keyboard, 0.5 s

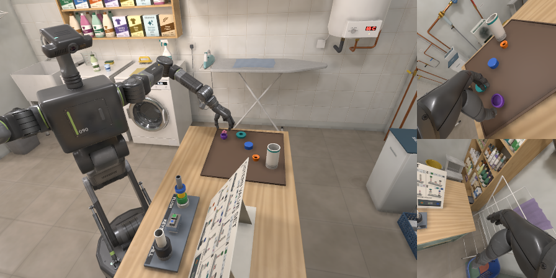R -464 333 318, 0 100 0, 59 0 -81, 96, tips 15 -12 123, 21 106 124, 4 106 125, -13 107 122, -28 104 102. L 43 719 1138, 0 100 1, -94 0 33, 54, tips 15 -12 125, 24 -81 126, 6 -81 126, -10 -40 66, -21 -39 60. Base. Camera 1654, -3 57 82, 100 6 0

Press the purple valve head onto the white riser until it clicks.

L> f6 x1
